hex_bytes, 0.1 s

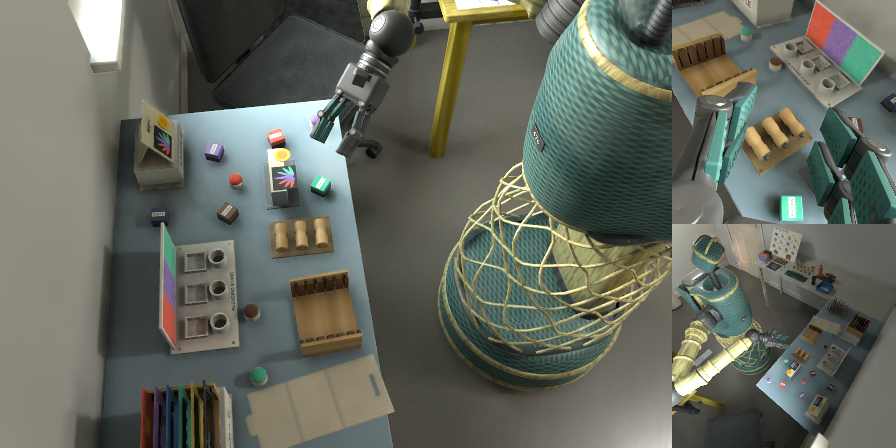R -12 1009 804, -49 56 -67, -77 7 63, 53. Camera 1240, -1 85 52, 100 1 0

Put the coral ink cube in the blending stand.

7EE80F80E7E47F780A85D
